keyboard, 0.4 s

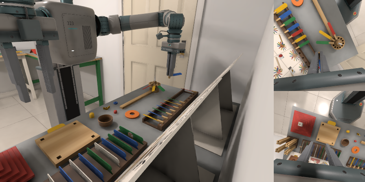R -237 143 324, 0 100 0, 49 0 87, 50. L 185 218 772, 0 100 0, -51 0 86, 7. Base. Camera 356, 1 39 92, 100 -2 0

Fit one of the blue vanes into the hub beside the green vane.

L> a28 f2 w37 e42 x7
